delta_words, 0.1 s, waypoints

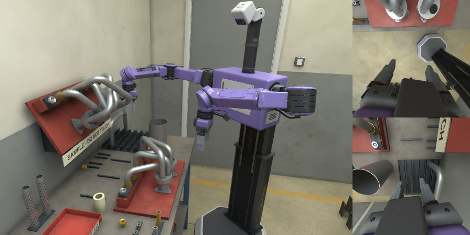R -266 461 1287, -2 100 -2, -100 -2 2, 44. L 129 472 913, 0 100 0, 38 0 92, 81. Base. Camera 1523, 1 36 93, 100 -2 0

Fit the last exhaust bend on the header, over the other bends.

R left 61 down 6 away 79 tipaway 1 cw 5 L right 0 tipaway 0 B500500500
